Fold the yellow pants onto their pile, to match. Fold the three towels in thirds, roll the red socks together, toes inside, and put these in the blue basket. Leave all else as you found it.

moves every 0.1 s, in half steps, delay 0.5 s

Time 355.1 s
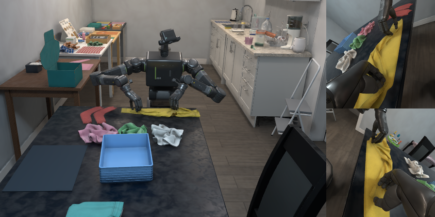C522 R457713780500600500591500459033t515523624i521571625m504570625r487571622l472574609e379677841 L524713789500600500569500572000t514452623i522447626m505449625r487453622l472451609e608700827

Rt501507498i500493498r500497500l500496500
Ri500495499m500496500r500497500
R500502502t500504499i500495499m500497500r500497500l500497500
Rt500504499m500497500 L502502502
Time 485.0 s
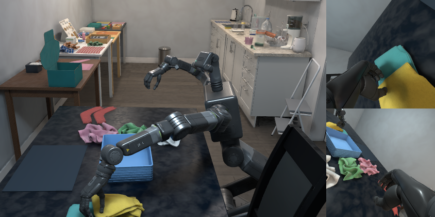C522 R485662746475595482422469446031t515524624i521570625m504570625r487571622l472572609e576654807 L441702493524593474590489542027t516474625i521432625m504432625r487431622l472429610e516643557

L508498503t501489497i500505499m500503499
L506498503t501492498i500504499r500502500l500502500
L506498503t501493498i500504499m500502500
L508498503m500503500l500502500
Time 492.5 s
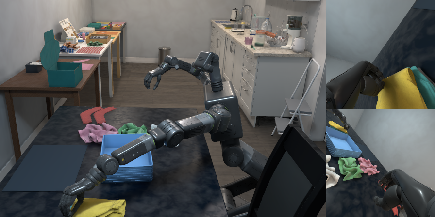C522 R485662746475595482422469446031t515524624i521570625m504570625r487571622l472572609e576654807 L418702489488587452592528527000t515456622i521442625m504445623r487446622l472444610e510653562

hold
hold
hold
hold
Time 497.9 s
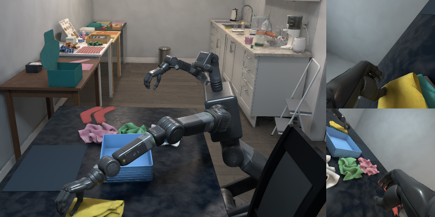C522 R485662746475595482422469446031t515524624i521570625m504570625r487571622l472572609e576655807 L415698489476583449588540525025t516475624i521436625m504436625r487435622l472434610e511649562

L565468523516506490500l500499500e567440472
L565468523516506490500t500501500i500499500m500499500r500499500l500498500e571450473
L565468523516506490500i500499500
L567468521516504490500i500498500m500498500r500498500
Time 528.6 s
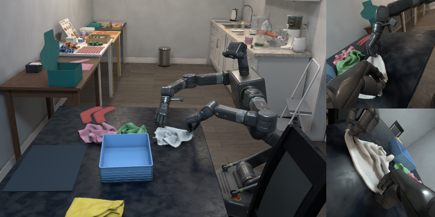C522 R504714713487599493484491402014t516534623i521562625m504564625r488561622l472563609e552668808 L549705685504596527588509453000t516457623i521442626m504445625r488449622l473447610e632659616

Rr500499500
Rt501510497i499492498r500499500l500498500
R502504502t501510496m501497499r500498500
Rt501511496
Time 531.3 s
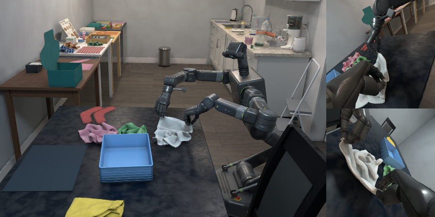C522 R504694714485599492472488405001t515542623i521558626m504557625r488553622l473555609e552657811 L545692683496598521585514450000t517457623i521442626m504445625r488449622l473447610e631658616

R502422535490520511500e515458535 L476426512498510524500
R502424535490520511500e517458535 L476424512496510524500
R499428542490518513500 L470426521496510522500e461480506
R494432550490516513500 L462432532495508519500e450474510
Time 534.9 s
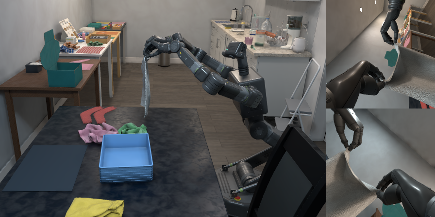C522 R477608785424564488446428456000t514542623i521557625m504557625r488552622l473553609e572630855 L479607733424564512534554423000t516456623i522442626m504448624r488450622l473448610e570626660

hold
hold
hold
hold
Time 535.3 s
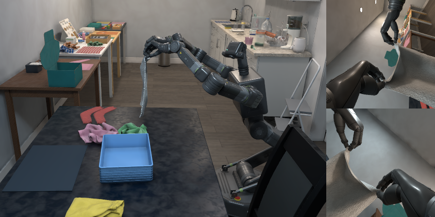C522 R477608785424564488446428456000t514542623i521557625m504557625r488552622l473553609e572630855 L479607733424564512534554423000t516456623i522442626m504448624r488451622l473448610e570626660

hold
hold
hold
hold
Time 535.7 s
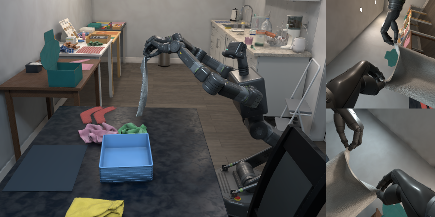C522 R477608785424564488446428456000t514542623i521557625m504557625r488552622l473553609e572630855 L479607733424564512534554423000t516456623i522442626m504448624r488451622l473448610e570626660

hold
hold
hold
hold
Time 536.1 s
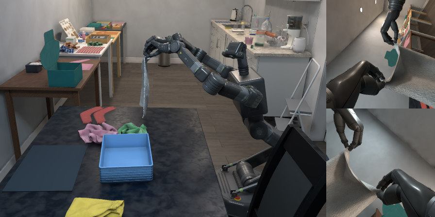C522 R477608785424564488446428456000t514542623i521557625m504557625r488552622l473553609e572630855 L479607733424564512534554423000t516456623i522442626m504448624r488451622l473448610e570626660

hold
hold
hold
hold
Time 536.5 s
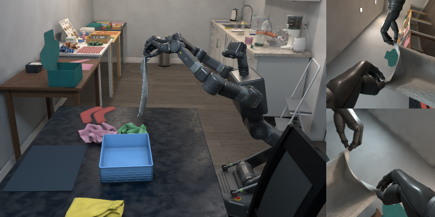C522 R477608785424564488446428456000t514542623i521557625m504557625r488552622l473553609e572630855 L479607733424564512534554423000t516456623i522442626m504448624r488451622l473448610e570626660

hold
hold
hold
hold
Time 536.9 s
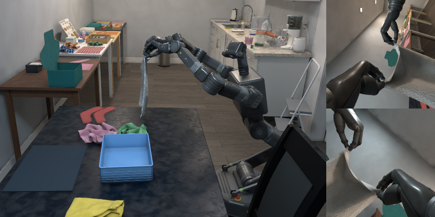C522 R477608785424564488446428456000t514542623i521557625m504557625r488552622l473553609e572630855 L479607733424564512534554423000t516456623i522442626m504448624r488451622l473448610e570626660

hold
hold
hold
hold
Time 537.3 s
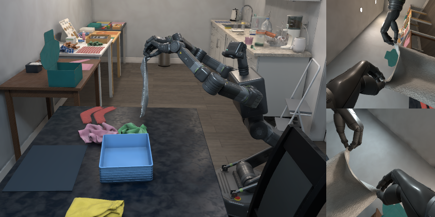C522 R477608785424564488446428456000t514542623i521557625m504557625r488552622l473553609e572630855 L479607733424564512534554423000t516456623i522442626m504448624r488451622l473448610e570626660

hold
hold
hold
hold
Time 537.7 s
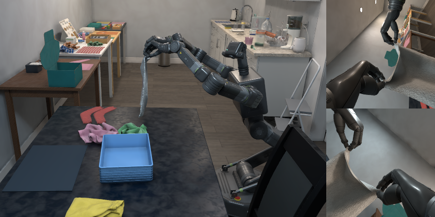C522 R477608785424564488446428456000t514542623i521557625m504557625r488552622l473553609e572630855 L479607733424564512534554423000t516456623i522442626m504448624r488451622l473448610e570626660

hold
hold
hold
hold
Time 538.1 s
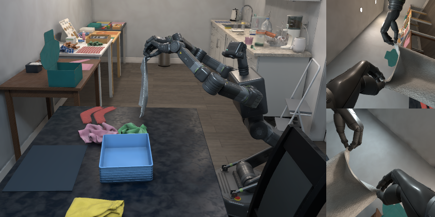C522 R477608785424564488446428456000t514542623i521557625m504557625r488552622l473553609e572630855 L479607733424564512534554423000t516456623i522442626m504448624r488451622l473448610e570626660

hold
hold
R524518502503500494500 L523520498499500496500
R544538505504498490500 L541540497497500491500
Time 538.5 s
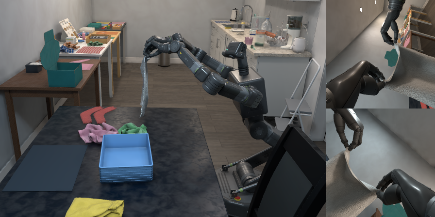C522 R477608785424564488446428456000t514542623i521557625m504557625r488552622l473553609e572630855 L479607733424564512534554423000t516456623i522442626m504448624r488451622l473448610e570626660

R556548507504498488500 L551554496498500489500
R554546505504496488500t502508498i500493498m500496499 L551550498500500488500t501491497i499509497m500501500
R554546503505496485500t503510496i500492497m500496498 L551550498498500486500t501489496i499511496
R553546500505494485500t503512496i499491497m500495498 L551546498501498484500t501487495i499512496m500502500
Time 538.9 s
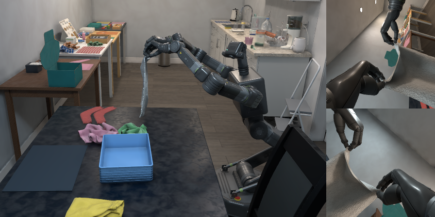C522 R477608785424564488446428456000t514542623i521557625m504557625r488552622l473553609e572630855 L479607733425565512534554423000t516456623i522442626m504448624r488451622l473448610e570626660

R553542500505494485500t502510496i499492497m500496498r500499500 L553544498501498482500t501485494i499513495m500502499
R555544501507494483500t502508498i499493498 L555544499501498482500t502484493i498514495m500502499
R555542501507494483500t502510496i500492497 L555544501501498482500t502483493m500502499e518502479
R553542500505494483500t503513495i499491497m501496498 L553544500501496482500t502483492
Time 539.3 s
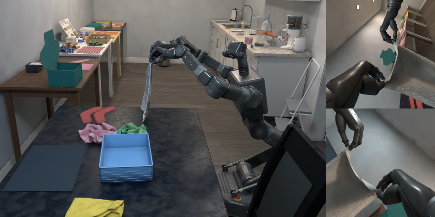C522 R488618786430571489441434453000t514542623i521557625m504556625r488552622l473553609e575633861 L489618732430570511538550422000t516456623i522442626m504448624r488451622l473448610e573629653

R553544500505494483500t503515494i499490496m501495498l500499500e521504520 L555544501501496482500t502486494i499513495
R553544500505494483500t502513495i499491497 L553542498501498482500t502488495i500512496m500501500l500501500
R553542500505494485500t502511496i500492497m500496498 L553544498501498482500t501494498i500509497m500498501
R553542500505494485500t502509497i500493498m500497499 L553542498501498482500
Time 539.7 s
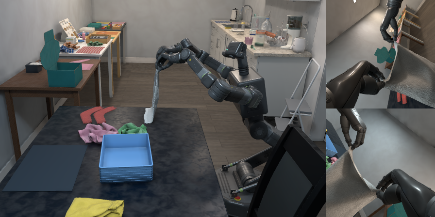C522 R499628786439578490436443448000t514542623i521557626m504556625r488551622l473553609e579636866 L499628732438578511545546423000t515455623i521442626m504449624r488451622l473448610e577631647

R555544501505494483500t502507498i500494498 L555544501501498482500m500499500
R555544501505492483500 L553544500501498482500t501492497
R551544500505492483500i499494498 L549546500499498482500t501493498
R545546499505494481500r500499500 L544548501497498481500e507502493
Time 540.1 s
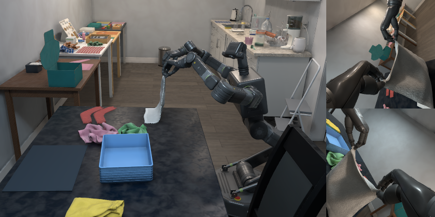C522 R509637787449585490432452444000t514542623i521557626m504556625r488551622l473552609e583637870 L510638732448585510552541425000t515455623i522442626m504449624r488451622l473449610e580632643

R545548499505494479500 L544550501495498479500
R543548499507494479500e507502509 L544546501495498479500r500501500
R545548499507494481500 L544548501495498479500
R545548499505494481500 L544548501495498479500
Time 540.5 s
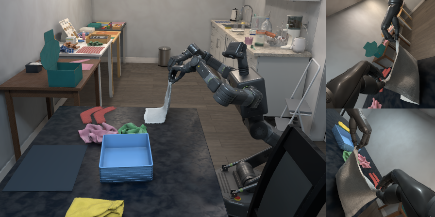C522 R520647787459591491430462439000t515541624i522556626m504556625r488551622l473552609e587639874 L521647732459590510558535426000t515456623i522442626m504448624r488451622l473449610e582634640

R545550499505494479500 L544550501495498479500
R542548501505494479500 L544548501495498479500
R545548499507494479500 L544550501495498481500
R545548499505496481500 L544550501495500481500
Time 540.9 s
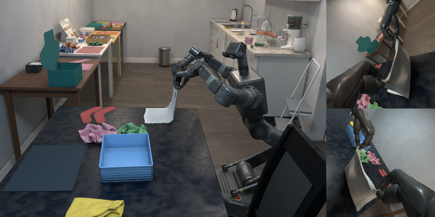C522 R529657787472596493428475435000t515541624i521556626m504555625r488550622l473552609e588641875 L530657732472596507563524426000t515456624i522442626m504448624r488451622l473449610e584635638

R545548497505494481500 L542548501495500479500e498502500
R540546500505494481500 L540546500495498481500e498502500
R526528500504496487500 L526528500496498487500
R512512500
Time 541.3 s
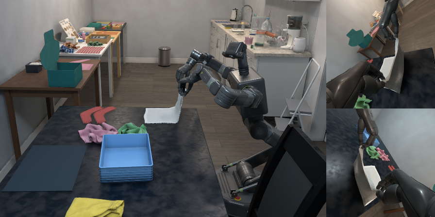C522 R538668787486599496428487431000t515541624i521556626m504555625r488550622l473552609e590643877 L539668733485599503567512426000t515456624i522442626m504448624r488451622l473449610e583637638

L502498498
hold
hold
L502498500
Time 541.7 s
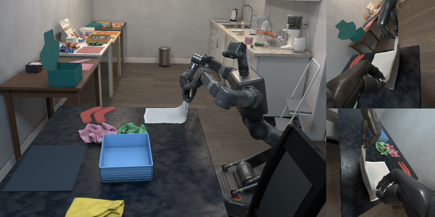C522 R547677787499600500430499428000t515541624i521556626m504555625r488550622l473552609e590645877 L548678733498600500568501427000t515456624i522442626m504448624r488451622l473449610e583638638

hold
R500496500
hold
hold
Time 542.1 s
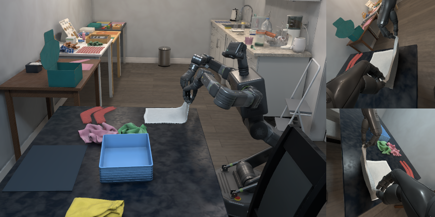C522 R548678787501600500430500428000t515541624i521556626m504555625r488550622l473552609e590646877 L548679733500600500568500427000t515456624i522442626m504448624r488451622l473449610e583638638

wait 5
R488508500501504494500 L488508500501496494500
R473518502502506488500e484498489 L473516502500492488500
R463526502501508484500 L465524502499490484500
R463524502501508484500 L465522502499490484500
R465524502501508484500 L467522503501490484500
R467524501502508486500 L467522501501490484500
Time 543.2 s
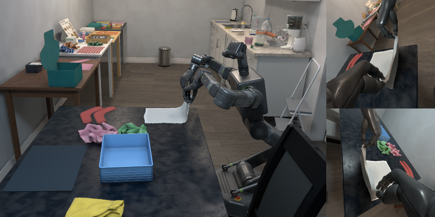C522 R547678787501600500430500428000t515541624i521556626m504555625r488550622l473552609e590646877 L548679733500600500568500427000t515456624i522442626m504448624r488451622l473449610e583638638

R463530502503510484500 L462528500499490484500
R457536501503510482500 L458536499497490481500
R453540503503510480500 L453540501497490481500
R453540501503510482500 L453540501497488481500
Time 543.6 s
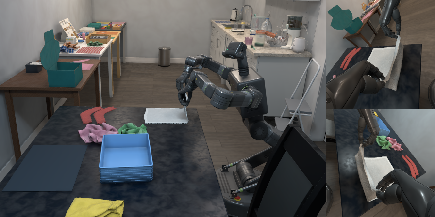C522 R540683788512599500427509432000t515540624i521556626m504555625r488550622l473552609e586646875 L541683733511599500573491432000t515456624i522442626m504448624r488451622l473449610e579640641

R453540501503510482500t502510497i499494498m500497499 L453540501497488481500
R455540501503508482500t501508497e465508466 L456538499497490481500e472518536
R459536501503508484500 L460538500499490484500e474514534
R463534502502508486500t502509497i500494498 L462534500498492488500
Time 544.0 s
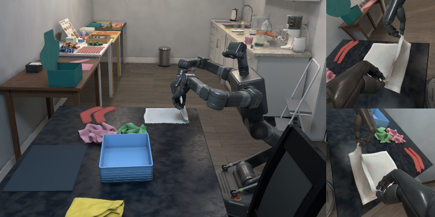C522 R533690788524597501424519437000t515540624i521556626m504555625r488550622l473552609e580648871 L534690733524597500575481437000t515456624i522442626m504448624r488451622l473449610e574643646

R465534500504506487500 L465534500496492487500
R465536500504506487500 L465536500496492487500
R465534500504506488500 L466536499496492487500
R467532501502506490500 L468534499498494489500
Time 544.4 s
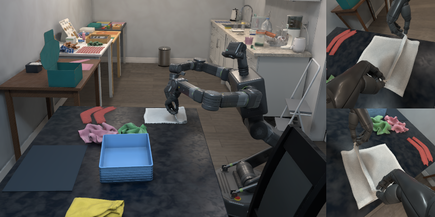C522 R523698788537593501424531443000t514540624i521556625m504555625r488550622l473552609e573651865 L524698733537593500576469443000t515456624i522442626m504448624r488451622l473449610e568647652

R480518499501504494500 L480518499497496493500
L494506499
hold
R504496501
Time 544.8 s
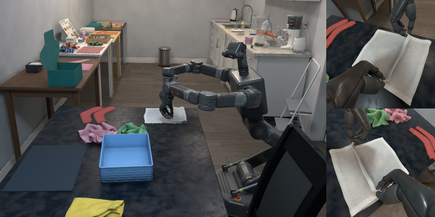C522 R516706789546589501425540447000t514540624i521555625m504555625r488550622l473552609e568653858 L517706734546589501576461448000t515456624i522442626m504448624r488451622l473449610e564650658

hold
hold
hold
L500498498
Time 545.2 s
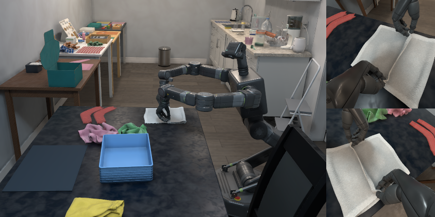C522 R513709788550587500425543449000t514540624i521555625m504555625r488550622l473552609e565656854 L513709733550586500575456451000t515456624i522442626m504448624r488451622l473449610e561653663

hold
hold
L500498500
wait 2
R494500501504502490500 L496498499499496492500
R488502502505504485500 L492500499498492486500
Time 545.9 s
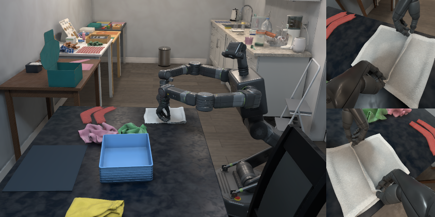C522 R513709789549587501425543449000t514540624i521555625m504555625r488550622l473552609e565656854 L513709733550587500576457451000t515456624i522442626m504448624r488451622l473449610e561653663

R486502500504504487500t501506498i499496499m500499500r500502500l500501500 L490500498498494488500t501497499i499507498m500499501r500498500l500498500
R490500500t501500499i500500499m500501500r500506500l500505500 L492500497t501502500i499504499m500497501r500495500l500495500
R494496501t501494500i500504500m500505500r500510500l500507500 L494496499t500510500i499498499m500492501r501494499l500493500
R496496501t501496500i500502500m500503500r500506500 L496496499t501506500i499502499m500496501r500494500
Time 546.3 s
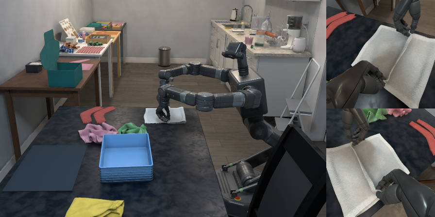C522 R513709789550587501425543449000t514540624i521555625m504555625r488550622l473552609e565656854 L513709733550587500576456451000t515456624i522442626m504448624r488451622l473449610e561653663

R496496499t501491501i500507500m500507500r500508500l499509500 L496496499t501511500i500496499m500490501r500492500l500492500
R494496499t500496500i500503500m500503500r500503500l500505500 L494496497t501505501i500499499m500493502l500495500
R494496499t500493500i500507500m500507500r500507500l500508500 L494496497t500508500i500493498m500487501r500491500l501493500
R494496501t500498500i500502500m500502500r500503500l500503500 L494496499t500502500i500498499m500491501r500496500l500496500
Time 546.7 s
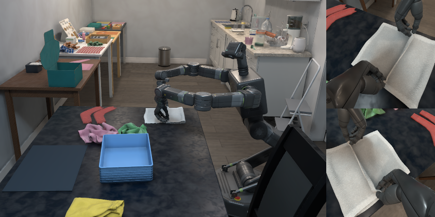C522 R510710789556583501428550452002t514539624i521556625m504555625r488553621l473555609e562656849 L511710733556583501574451454000t514458624i521443626m504447624r488449622l473446609e559654667

R490492500501502506500t500496500i500505500m500505500r500505500l500505500 L490492500499498506500t500505500i499494499m500488500r500494500l500493500
R484486499502502512500i500502500 L484486499498496512500r500496500
R482482499502504514500t500497500i500503500m500504500r500504500l500504500 L480482499497496516500t500504500i499496499m500493500r500496500l500495500
R478482498501504516500t500497500i500502500 L478482498497496518500t500503500i500497500m500497500r500497500
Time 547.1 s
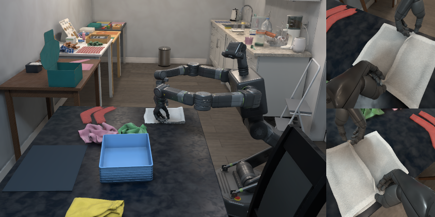C522 R509709789556583501428550452015t515532624i521562625m504561625r488561621l472563609e561656848 L509709733556583501574451454014t515468624i521438626m504440625r488440621l473438610e559654668

R464478500502508523500i500502500e499482496 L464478498495492521500i500500501m500503500e499478508
R447472500505512529500i500502500m500501500r500501500l500501500 L450472498494488527500t500498500i501497501m500499500e498472514
R441468499505514531500 L441468499495486532500t501494499i500500501m500501500r500499500l500499500
R441472499505514533500 L441470499495486534500t500501500i500502500m500503500
